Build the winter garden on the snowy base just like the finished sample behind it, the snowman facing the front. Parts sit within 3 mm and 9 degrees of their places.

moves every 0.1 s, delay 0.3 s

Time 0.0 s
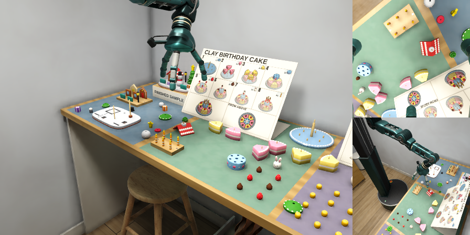C524 R500567481500600500527500596148t500416653i573542653m427542653e457489457

hold
R504501504501497498500t500506500i495497500m505497500
R506502507502495497500t500512500i490494500m510494500
R504502505502496498500t500511500i490494500m510494500
Rt500509500i491495500m509495500
Rt500506500i491495500m509495500
Rt500505500i491495500m509495500
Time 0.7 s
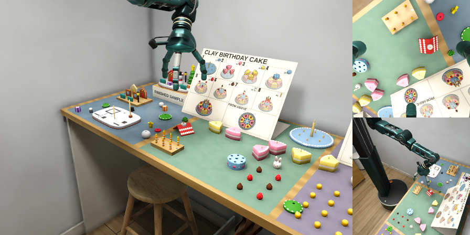C524 R502568483503600502523497597134t500425653i565538653m435538653e457490457

Rt500505500i491495500m509495500
Rt500507500i491495500m509495500
Rt500508500i491495500m509495500
Rt500508500i490494500m510494500
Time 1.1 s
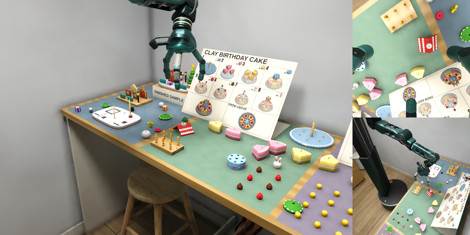C524 R502568483503600503522497597112t500433653i554531653m446531653e457489457

R499500501t500508500i490494500m510494500
R499502503501498500500t500508500i490494500m510494500
R499505507503495501500t500508500i489494500m511494500
R498507511504492502500t500509500i489494500m511494500
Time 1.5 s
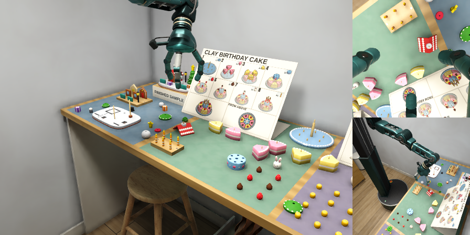C524 R502568483503600503522497597088t500443653i543525653m457525653e457489457

R496509515506489503500t500512500i490494500m510494500
R495510517507486503500t500512500i495497500m505497500e496518502
R494511519508483503500t500513500i497498500m503498500e494523501
R492513520509480503500t500503499i495497498m505497498e493527500
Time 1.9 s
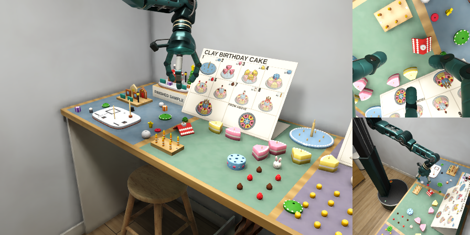C524 R501570487500600507514493599062t500453653i531518653m469518653e456492458

R490513520509477503500t500510496i485491494m515491494e490529498
R487514519509475503500t500504500i501500500m499500500
R485513518509473502500t500508498i495497498m505497498
R483513515509471501500t500499502i508504503m492504503
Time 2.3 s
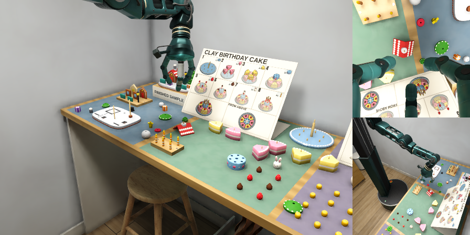C524 R498575495491598518487481597044t500465652i525514652m475514652e453501458

R481512511508469500500
R480511507507468499500
R480510503506467497500
R479509498505467496500
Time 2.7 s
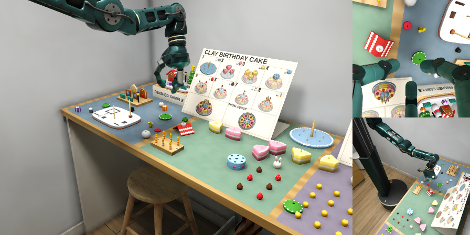C524 R490581502480595524450468581037t500471652i522513651m478513651e448515456

R479507495504467495500
R481506492503468493500
R483505489502469492500
R484503487501470491500
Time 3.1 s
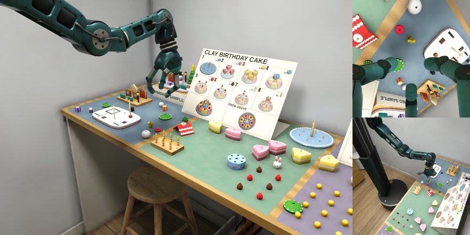C524 R480585503473594519414467539044t500469653i526515653m474515653e437534450

R486501486500472491500
R488500485499475491500
R490499485498477490500
R492498486498480490500
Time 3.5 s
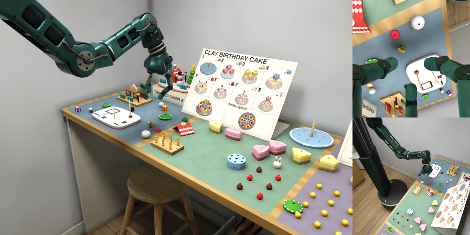C524 R474586498478597510403478502044t500469653i526515653m474515653e430543444

R493497488499483491500
R495496489499486493500
R496496491498488494500
R497497494499491495500
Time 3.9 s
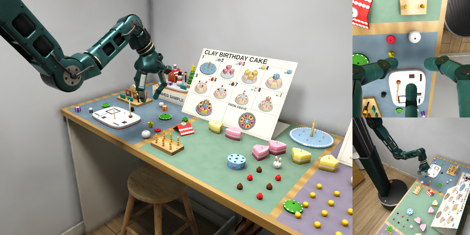C524 R471586491491600503405492470044t500469653i526515653m474515653e422551437

R498499496499495497500
R499499498
R500500499500499500500
R500500500
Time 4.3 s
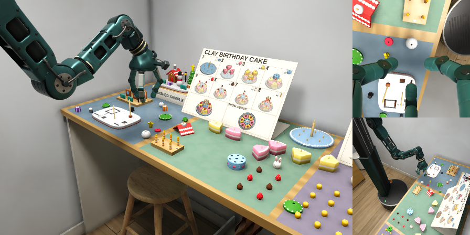C524 R469584488499600500411500455044t500469653i526515653m474515653e417555433

hold
hold
R500502500
R500507500e500507500
R500515500e500516500
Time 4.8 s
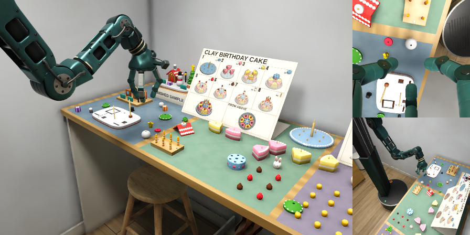C524 R469584487500600500411500454044t500469653i526515653m474515653e417555432

R500522500e499522500
R500526500e498523499
R500525500e498522499
R500522500e499521500
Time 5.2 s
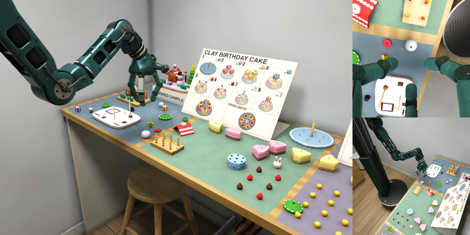C524 R469589487500600500411500454044t500469653i526515653m474515653e417558432

R500520500e500521500
R500521500e500521500
R500519500e500521500
R500515500e501520502
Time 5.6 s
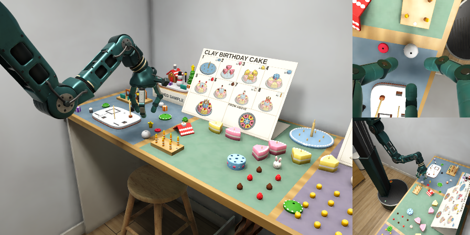C524 R469601487500600500411500454044t500469653i526515653m474515653e417570432

Re501512502
hold
hold
hold
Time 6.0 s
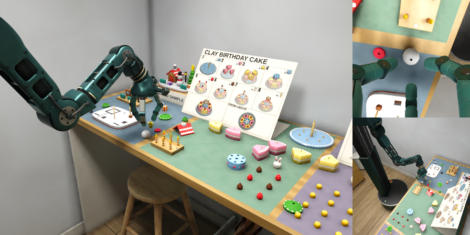C524 R469607487500600500411500454044t500469653i526515653m474515653e417577432

hold
R500512500
R499522501
R499528500500500499500
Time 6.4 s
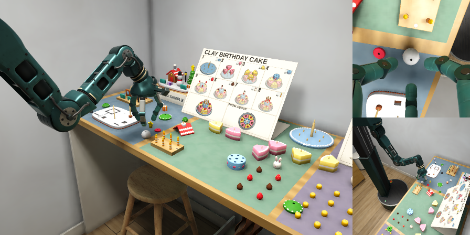C524 R469607487500600500411500454044t500469653i526515653m474515653e417578432

R500528500500500499500
R499524500
R500515500
R500508500
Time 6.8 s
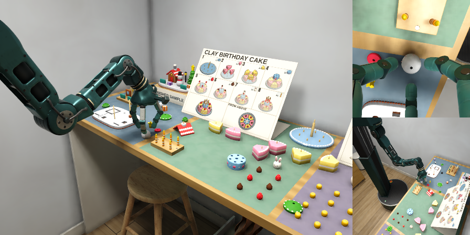C524 R469616487500600500411500454044t500469653i526515653m474515653e415579430

hold
hold
hold
Rt500506500i495497500m505497500
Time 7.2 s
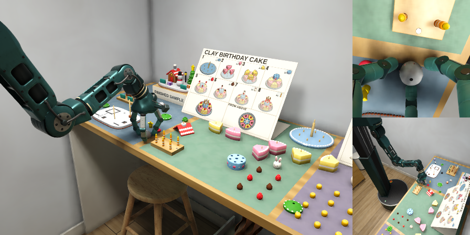C524 R469622488500600500411500454044t500469653i526515653m474515653e414580429

hold
Rt500506500i495497500m505497500
Rt500502499i498499499m502499499
Rt500505498i493496497m507496497
Rt500505498
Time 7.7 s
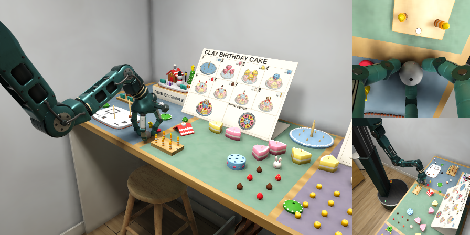C524 R469622488500600500411500454034t500475653i522513653m478513653e414580429

Rm505497498
hold
Ri495497498
hold
hold
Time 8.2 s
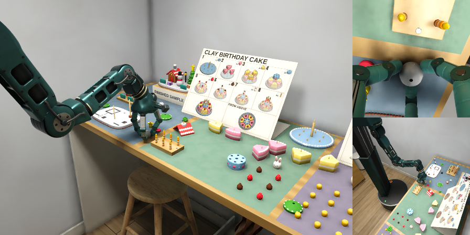C524 R469622488500600500411500454030t500476652i520512652m480512652e414580429

R500490500
R499479501
R497468504
R492462509500498500500
R481460519500495500500
R471464529499491500500
R463475537499489500500
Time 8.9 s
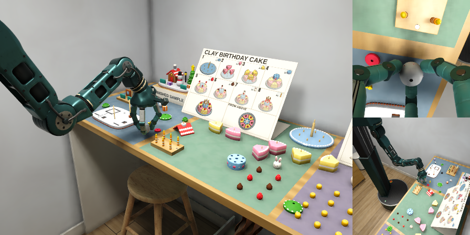C524 R468614488500600500411500454030t500477652i520512652m480512652e415579431

R458487541500488501500
R457495542500488501500
R459499541500489501500
R464501535500490500500
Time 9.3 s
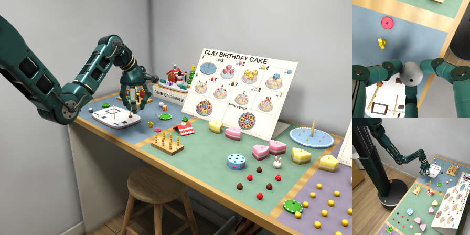C524 R457599500501600500417501444030t500477652i520512652m480512652e414575440

R471501529500492500500
R480504520501495500500
R489506511501497501500
R495505504
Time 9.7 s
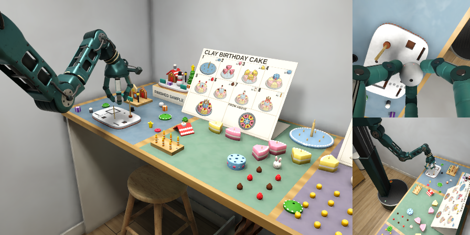C524 R439598516501600499428500431030t500477652i520512652m480512652e408571449

hold
R500500500
hold
R500501500
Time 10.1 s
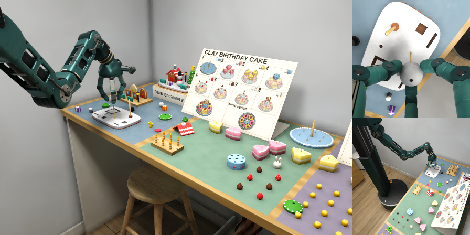C524 R433600522500600499431500427030t500477652i520512652m480512652e406569452

R500506500501500499500
R500510499501500498500
R500510499
R500510500
R500513500
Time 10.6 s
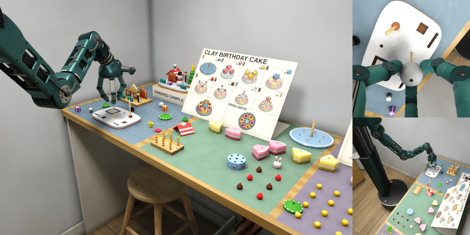C524 R433601523501600500431501427030t500477652i520512652m480512652e406570451

R500518500
R500525500
R500529500
R500524500
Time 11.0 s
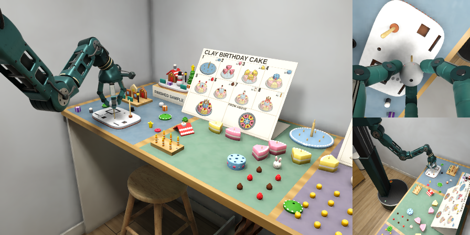C524 R433606522502600501431502427030t500477652i520512652m480512652e405571449

R500515500
R500507500
hold
hold
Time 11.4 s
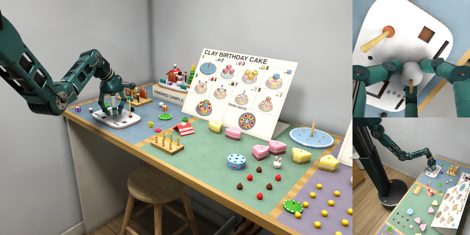C524 R433617522502600500431501427030t500477652i520512652m480512652e404573446

hold
Rt500502499i498498499m502498499
Rt500499500i499500500m501500500
Ri501500500m499500500
Rt500498500i502501500m498501500
Rt500498500i502501500m498501500
Rt500497500i503502500m497501500
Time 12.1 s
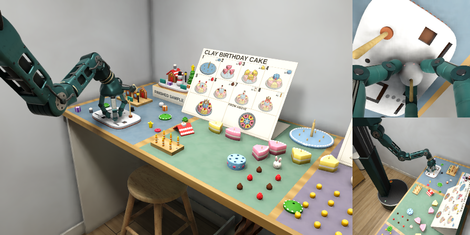C524 R433618522502600501431502427034t500475652i522513652m478513652e404573446

hold
Rt500498500m498501500
Ri501501500m498501500
Rt500499500
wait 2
R500491500
R500480500
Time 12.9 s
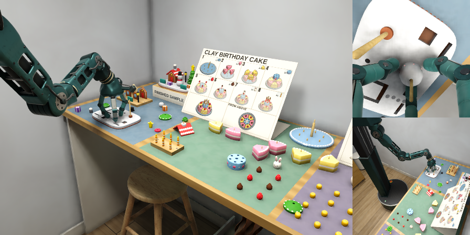C524 R433618522502600501431502427041t500471652i525514652m475514652e404573446

R500469500
R499462500500499500500
R497452500500497500500
R491446498499495500500
R479447496499492501500
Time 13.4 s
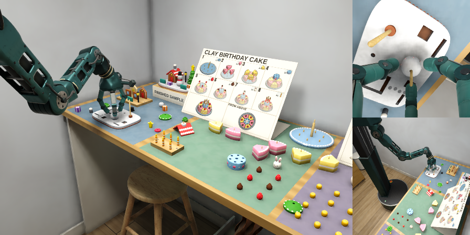C524 R433611522502600501431502427041t500471652i525514652m475515652e405573448

R467454494499490501500
R456465492499490501500
R450476491499490501500
R453487491498491501500
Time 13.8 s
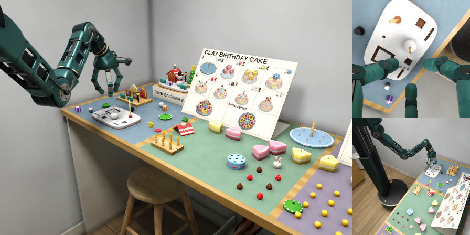C524 R429589522502600501437502422041t500471652i525514652m475515652e404568453

R461494492498494501500
R472498494499496500500
R482500496
R491500499500499501500
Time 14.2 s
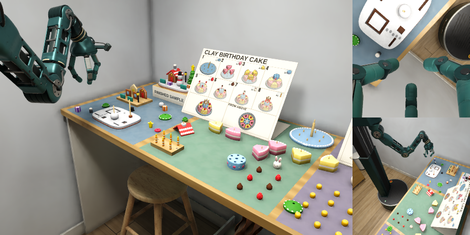C524 R409578518501600501449501414041t500471652i525514652m475515652e397567456

R497500500
hold
hold
hold
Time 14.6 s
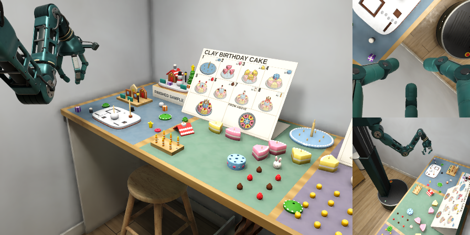C524 R401577516501600500452500412041t500471652i525514652m475515652e392568455

B507500501
B519500503
B532500504
B543500506
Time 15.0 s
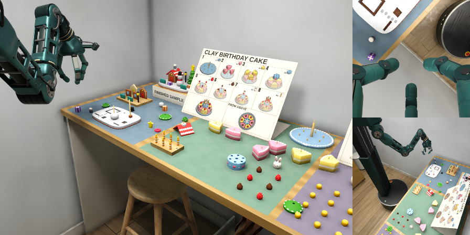C524 R401577516500600500452500412041t500471652i525514652m475515652e392568455

B553500507
B560500508
B562501509
B562501510
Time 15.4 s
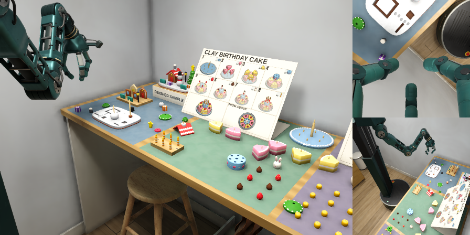C524 R402577527500600500453500412041t500471652i525514652m475515652e395568467

B560501508
B554500506
B545500505
B533500504
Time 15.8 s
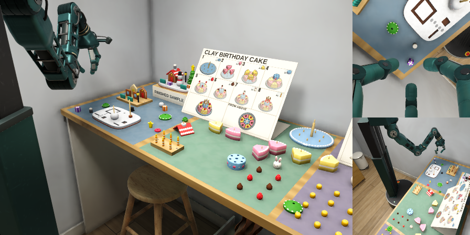C524 R405577554500600500456500410041t500471652i525514652m475515652e399568493

B521500503
hold
hold
hold
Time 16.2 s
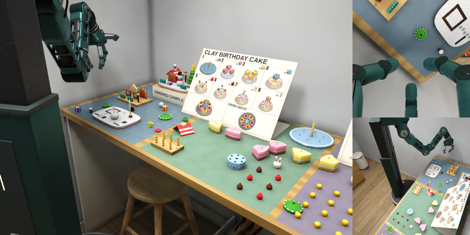C524 R408578574500600500457500410041t500471652i525514652m475515652e403568512

hold
hold
R499501500
R491501490t500504500i496498500m504498500
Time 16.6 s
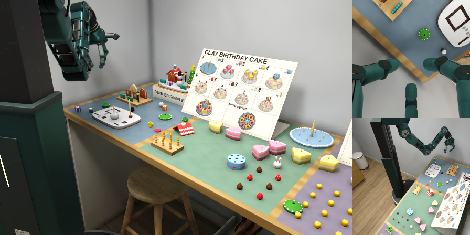C524 R408577575500600500457500410041t500471652i525514652m475515652e403568514

R481502478500501500500
R469508466501501500500t500502500i499500500m501499500
R461516459502502500500t500503499i496497498m504498498
R462530459500503500500t500501500i499499500m501499500
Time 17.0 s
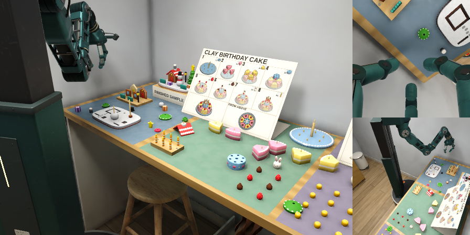C524 R407578574500600500457500410040t500472652i524514652m475514652e402569513

R469542464498503500500t500502499i497498499m503498499
R481548475498502500500t500503499i496498499m504498499
R490546486
R496536495499501501500i497498499
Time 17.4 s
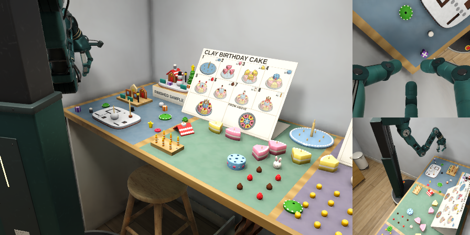C524 R392585558500600502454502411031t500476652i520512651m479512651e396577499

R498523499t500498502i503502502m497502502
R500511500
R500504500t500498501
hold
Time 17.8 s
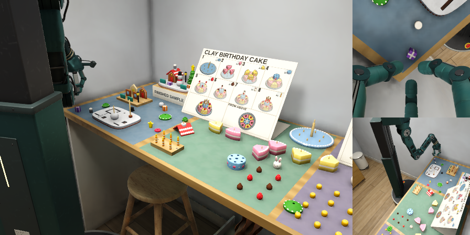C524 R386604550500600500452500412024t500478651i517510651m483510650e397583484

hold
R500509500500499500500
R500520500
R500526500500499500500
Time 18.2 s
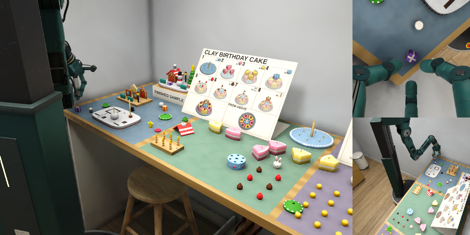C524 R386607550500600500452500412031t500476652i520512653m479512653e398584483

R500526499
R500520499501499500500
R500514500
R500507500
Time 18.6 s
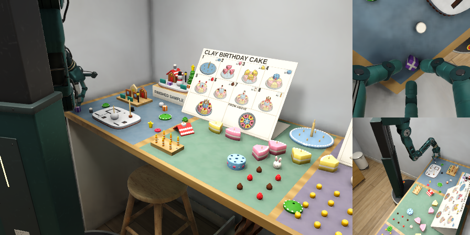C524 R386615550500600499453499412031t500476652i521512653m479512653e399585479

hold
hold
Rt500503500i497498500m503499500
Rt500508500i495497500m507496500
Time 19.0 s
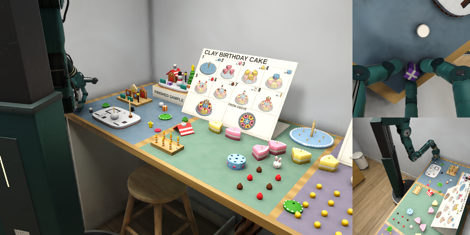C524 R386620550500600500454500411031t500476652i521512653m479512653e400585476

Rt500510500m505497500
Rt500505500i495497500m505497500
Rt500503500i498499500m502499500
Rt500502498i495497497m505497497
Rt500504498i494496496m507496496
Rt500503498
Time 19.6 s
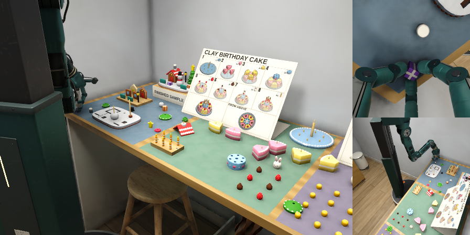C524 R386620550500600500454500411019t500484653i517510653m484509653e400585476

Rm505497498
Ri495497498
hold
R500498500
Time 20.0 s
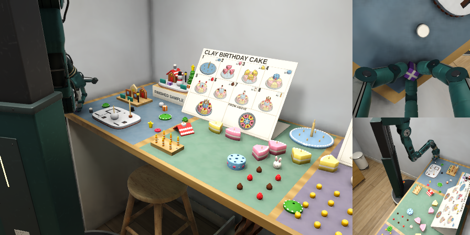C524 R386620550500600500454500411017t500485652i516509652m485509652e400585476

R503488498
R509478494500501500500
R525479483500504500500
R542485471499507500500
